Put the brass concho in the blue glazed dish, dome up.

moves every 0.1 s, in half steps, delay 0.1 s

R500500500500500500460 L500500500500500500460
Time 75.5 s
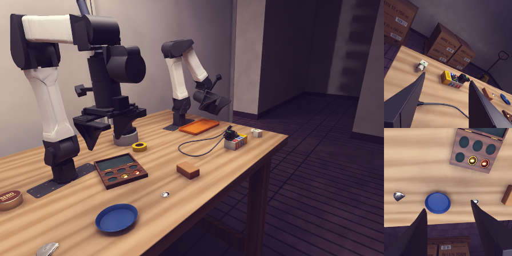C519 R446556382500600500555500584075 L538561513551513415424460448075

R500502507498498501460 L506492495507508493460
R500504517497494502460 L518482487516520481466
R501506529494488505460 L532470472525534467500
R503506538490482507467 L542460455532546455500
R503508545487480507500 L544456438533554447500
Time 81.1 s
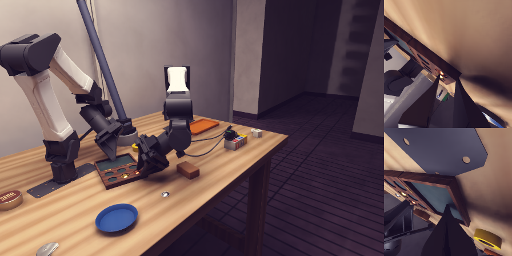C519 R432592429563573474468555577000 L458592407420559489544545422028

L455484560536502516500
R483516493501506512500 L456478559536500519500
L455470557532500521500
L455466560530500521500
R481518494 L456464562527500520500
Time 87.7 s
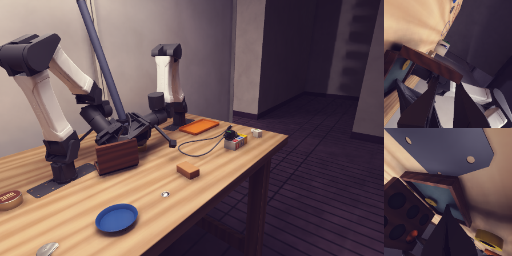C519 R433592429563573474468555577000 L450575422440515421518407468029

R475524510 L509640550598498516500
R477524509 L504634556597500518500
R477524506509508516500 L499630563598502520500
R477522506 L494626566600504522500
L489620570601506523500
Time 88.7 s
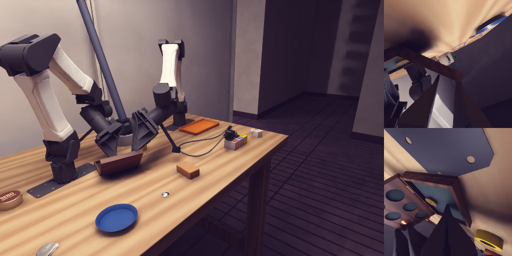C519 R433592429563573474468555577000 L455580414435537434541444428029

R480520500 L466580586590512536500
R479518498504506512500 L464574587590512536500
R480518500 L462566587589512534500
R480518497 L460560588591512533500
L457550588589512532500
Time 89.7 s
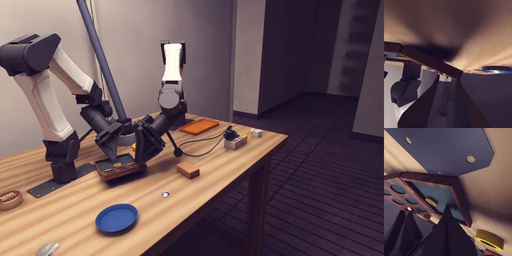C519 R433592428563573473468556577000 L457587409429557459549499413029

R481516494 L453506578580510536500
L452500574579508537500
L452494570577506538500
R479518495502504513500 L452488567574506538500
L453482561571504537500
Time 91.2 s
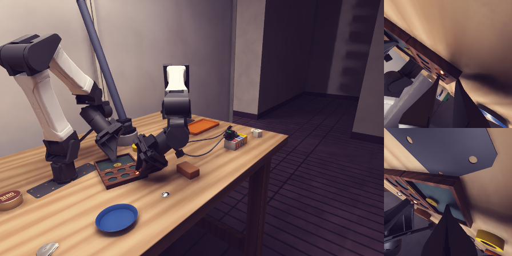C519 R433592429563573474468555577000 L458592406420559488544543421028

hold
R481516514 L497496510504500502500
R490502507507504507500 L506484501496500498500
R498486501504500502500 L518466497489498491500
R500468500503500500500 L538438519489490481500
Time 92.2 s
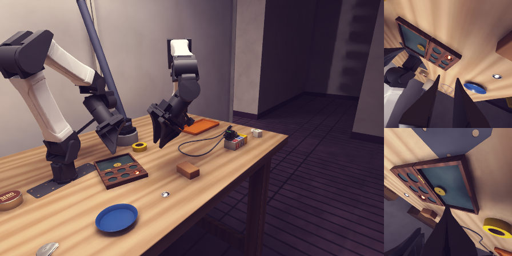C519 R434584428552579468475550583000 L478571423443576469568524431028

R505492494510554535500 L600454615505472469500
R505494494515556534500 L601454619503470470500
R507496493518554532500 L601458619502470469500
R506496491518554529500 L600464618503472470500
R506498491520554528500 L582472603504476475500
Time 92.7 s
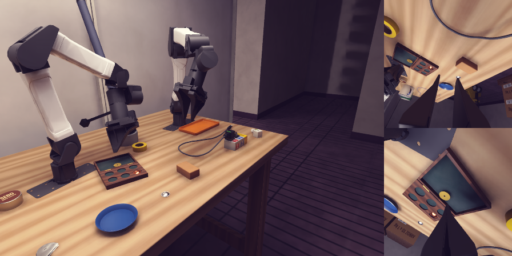C519 R435582426509593464507536593000 L504560452475588460588503452028

R507498493523556525500 L560482580503482480500
R507500493525556524500 L532490548
R506502491528556522500 L514496522
R506504491528556519500
R506506491531556515500
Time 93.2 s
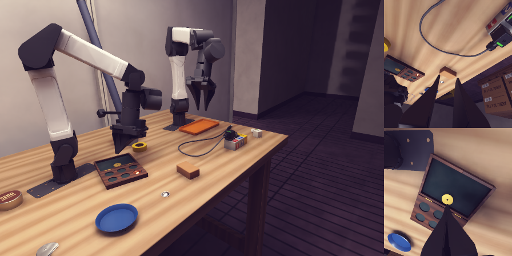C519 R437583425482597484541522589000 L510558460483590460590498457028

R506508491532556514500
R506508491533558511500
R506508491533556508500
R503508490532554504500
R503508490526546501500
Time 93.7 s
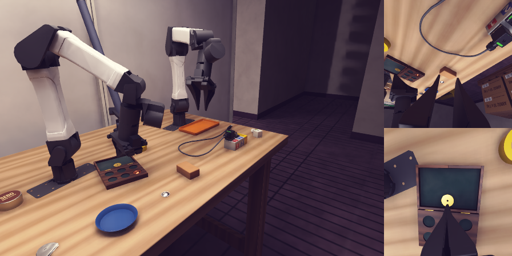C519 R438585422474594521576506565000 L510558460483590460590498458028

R503506493519534499500
R502504496512518499500
hold
hold
hold
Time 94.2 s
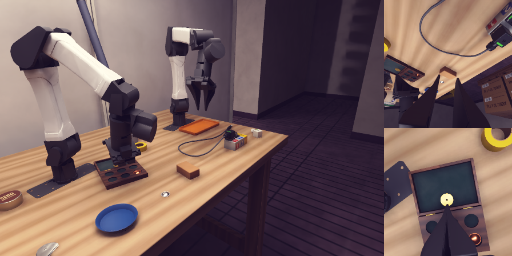C519 R438585421479592532585501553000 L510558460483590460590498457028

R496506508501500504535
R492510513501500509500
R494516512
R497522507501500504500
R500526503
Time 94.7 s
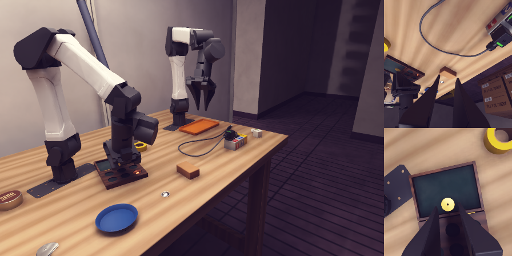C519 R437588423475591533585504553035 L510558460483590460590498458028

R501524502
hold
R501506502
hold
R500502500
R500502500502500499497
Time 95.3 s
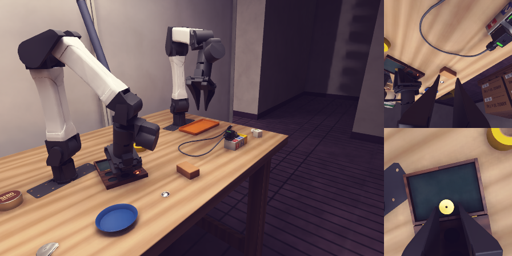C519 R437591423475591533585505553035 L510558460483590460590498457028

R498502501
R497502500503500498500
hold
R498502497
hold
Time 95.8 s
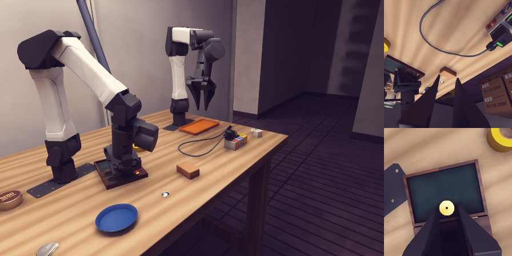C519 R437591423476591535585502553032 L510558460483590460590498457028

R499502498498500501497
hold
R499502498498500501497
hold
R499502496497500500497
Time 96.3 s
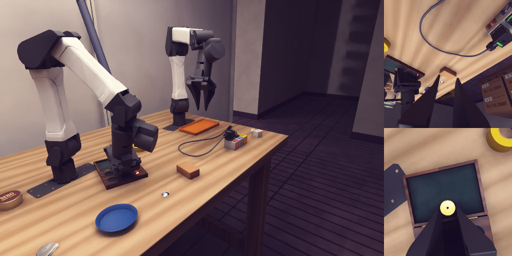C519 R437591424476590535585503553026 L510558460483590460590498457028

hold
hold
R500486500
R500472500497498500500
R502470496489494491500
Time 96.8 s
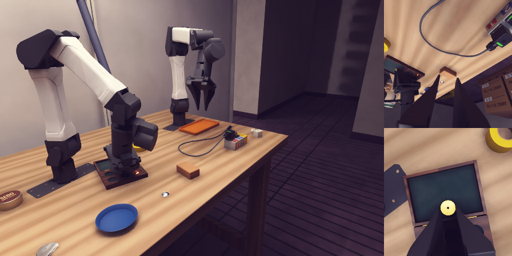C519 R437588423476591534585502553024 L510558460483590460590498457028

R504478492479492481500
R507484490471490474500
R508486487470490472500
R508488487470488472500
R509488486470488472500
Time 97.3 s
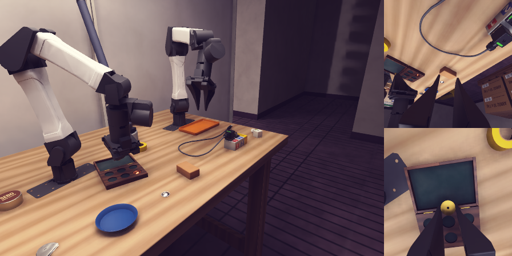C519 R439585421495599511579497561024 L510558460483590460590498457028

R508490484468488473500
R510492483468488473500
R510496480470490472500
R512498479470490472500
R510500480470488472500
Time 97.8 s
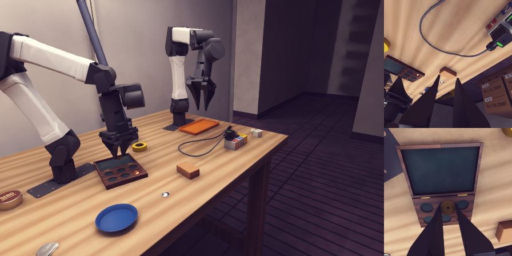C519 R442583417518598487572496569024 L510558460483590460590498457028

R512502482470488472500
R512502482470488472500
R512504482470490472500
R512504482470490472500
R512504482473490473500
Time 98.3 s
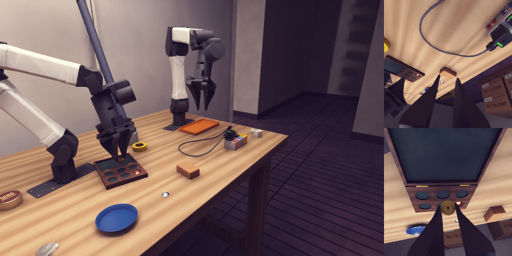C519 R444584413539587469565498576024 L510558460483590460590498457028

R509504486476490478500
R506504491483494483500
R504502495489496488500
hold
hold
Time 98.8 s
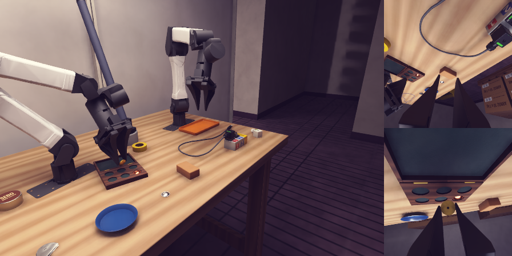C519 R445585411551577461560500580024 L510558460483590460590498457028

hold
R500514503500504503500
R498528504501504504500
R500528503
R500520503
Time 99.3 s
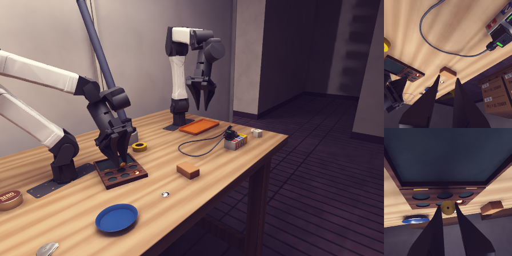C519 R445589411549578461562501579024 L510558460483590460590498457028

R495510506
R489504508
R484502512
R482502513
R482504516
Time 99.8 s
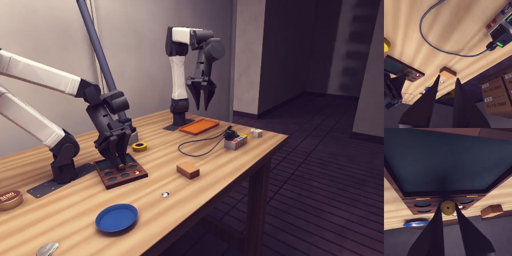C519 R443590413550577460562501579024 L510558460483590460590498457028

R480508517
R478508518
R480506517
R484504512
R487502509
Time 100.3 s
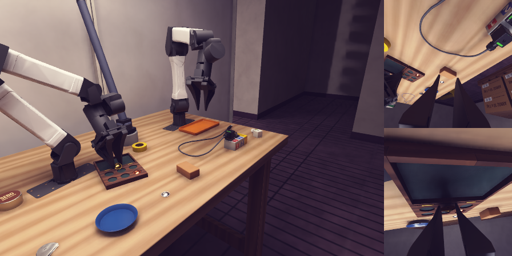C519 R439590416550577460562501579024 L510558460483590460590498457028

R489492508
R493478500
R503462470504500505500
R518456435
R527466404502500503500
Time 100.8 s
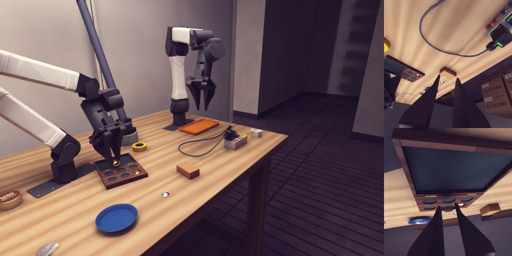C519 R440584409548579461562501578024 L510558460483590460590498458028

R530480387
R534488379501498502500
R538494379
R539500380
R539502380500498503500
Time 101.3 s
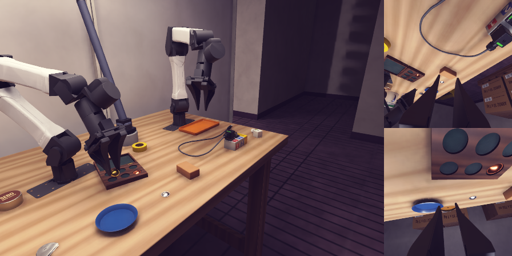C519 R448582385547580462562500578024 L510558460483590460590498457028

R538504379
R536502383
R531504399501500502500
R525506422
R516506457
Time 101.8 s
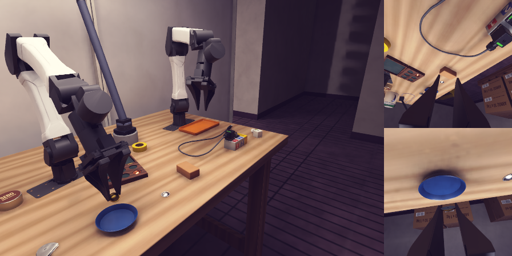C519 R456583360545581463562501578024 L510558460483590460590498457028

hold
R503500493
hold
R503502500
R501516504
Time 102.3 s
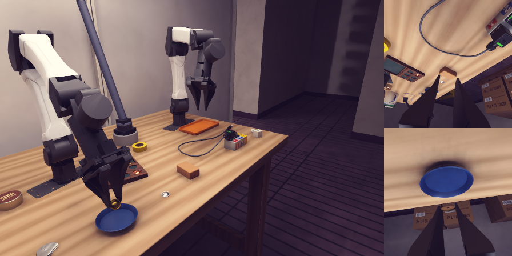C519 R457583358545581463562501578024 L510558460483590460590498457028

R499534508
R498546511
R500550510
R501540504
R500530500
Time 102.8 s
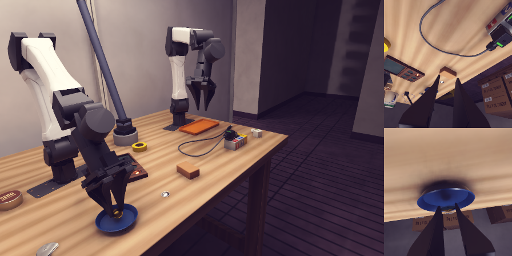C519 R456593360545581463562501579024 L510558460483590460590498457028

R500516500
hold
hold
hold
R497506502501500502511
hold
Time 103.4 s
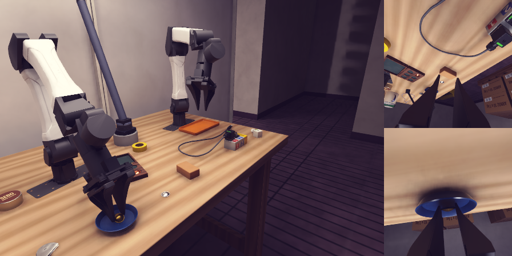C519 R457594360546580463562501579027 L510558460483590460590498457028

hold
R494506505
R494496505
R495478504
R490452507
R485424513
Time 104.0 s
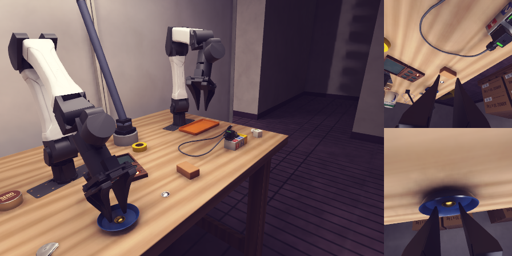C519 R456590360546581463562501578035 L510558460483590460590498457028

R470412524
R455412537
R450428544
R454446538
R466466527
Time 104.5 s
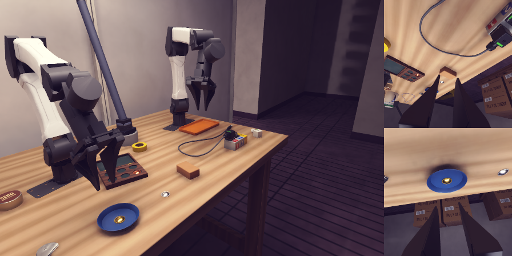C519 R448573366546581463562501578035 L510558460483590460590498457028

hold
hold
hold
hold
hold
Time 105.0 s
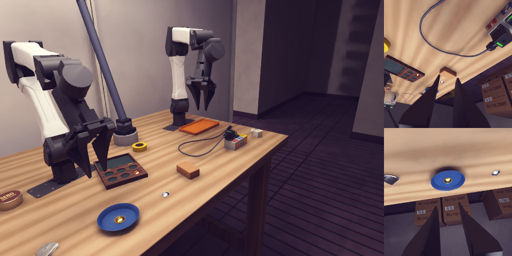C519 R445570369545581463562501578035 L510558460483590460590498457028

hold
hold
hold
hold
hold
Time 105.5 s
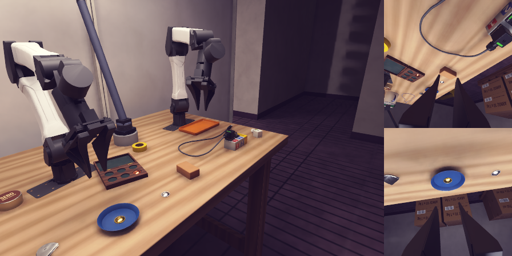C519 R445570369545581463562501578035 L510558460483590460590498457028

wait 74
R500500503
hold
hold
hold
hold
hold
hold
hold
hold
hold
hold
hold
hold
hold
hold
hold
hold
hold
hold
hold
hold
hold
hold
hold
hold
hold
hold
hold
hold
hold
hold
hold
hold
hold
hold
hold
hold
hold
hold
hold
hold
hold
hold
hold
hold
hold
hold
hold
hold
hold
hold
hold
hold
hold
hold
hold
hold
hold
hold
hold
hold
hold
hold
hold
hold
hold
hold
hold
hold
hold
done
